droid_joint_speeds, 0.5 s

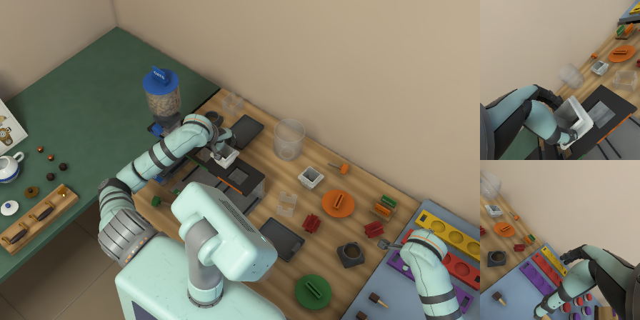R joints 37 63 -6 127 100 -123 87, 450 -292 352, 0 0 -100, 100 0 0, 81, tips 13 -10 103, 18 89 104, 3 90 105. L joints 27 48 -5 115 76 -108 61, 497 312 250, 0 0 -100, -100 5 0, 45, tips 12 -10 104, 18 -68 105, 4 -69 105. Torso joints 271. Base. Camera -242 -281 1478, 48 35 -80, 58 -81 -1

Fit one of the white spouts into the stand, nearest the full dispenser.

[0.00, 0.00, 0.00, 0.00, 0.00, 0.00, 0.00, 0.00, 0.000, 0.000, 0.000, 0.000, 0.000, 0.000, 0.000, 0.000, 0.000, -0.19, 0.04, 0.23, -0.51, -0.09, 0.56, -0.80, 0.62, 0.000, 0.000, 0.000, 0.000, 0.000, 0.000, 0.000, 0.000, 0.000, 0.000, 0.000, 0.000, 0.000]
